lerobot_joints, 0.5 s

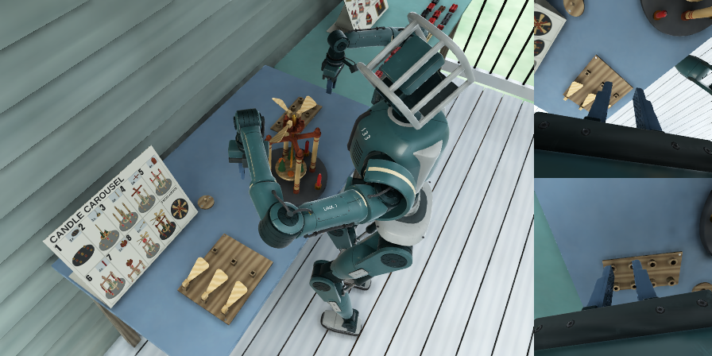R joints 99 95 -93 130 94 -96 44, 297 -382 183, 0 0 -100, 15 99 0, 28. L joints 115 49 -96 108 -71 99 -14, 416 212 287, -1 4 -100, -96 -29 0, 32. Torso joints 406. Base. Camera 120 934 1249, 20 -59 -78, -95 -32 0
{"right_j1.pos": 99.4, "right_j2.pos": 94.9, "right_j3.pos": -92.5, "right_j4.pos": 130.4, "right_j5.pos": 93.8, "right_j6.pos": -95.8, "right_j7.pos": 44.1, "right_grip.pos": 25, "left_j1.pos": 114.9, "left_j2.pos": 48.7, "left_j3.pos": -96.2, "left_j4.pos": 107.6, "left_j5.pos": -71.1, "left_j6.pos": 99.3, "left_j7.pos": -14.0, "left_grip.pos": 29, "t1.pos": 406.4, "forward.pos": 0.0, "left.pos": 0.0, "turn_left.pos": 0.0}

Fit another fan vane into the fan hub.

{"right_j1.pos": 99.3, "right_j2.pos": 94.9, "right_j3.pos": -92.7, "right_j4.pos": 130.5, "right_j5.pos": 93.6, "right_j6.pos": -95.6, "right_j7.pos": 44.2, "right_grip.pos": 25, "left_j1.pos": 107.2, "left_j2.pos": 65.3, "left_j3.pos": -101.7, "left_j4.pos": 106.7, "left_j5.pos": -84.2, "left_j6.pos": 93.3, "left_j7.pos": -45.3, "left_grip.pos": 29, "t1.pos": 407.6, "forward.pos": 0.0, "left.pos": 0.1, "turn_left.pos": 0.0}
